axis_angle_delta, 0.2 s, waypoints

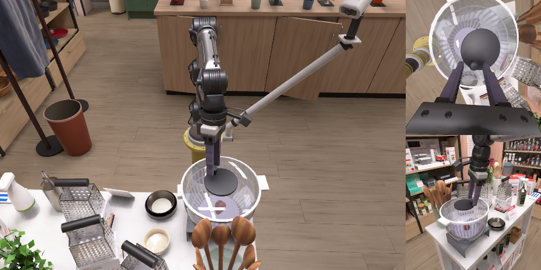R 412 24 247, 24 1 -97, 89 -39 22, 40. Camera 915 -9 828, -74 1 -68, 1 100 0

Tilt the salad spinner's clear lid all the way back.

position: 0.1 -0.1 0.3; rotation: -0.27 -0.26 0.93 22.6
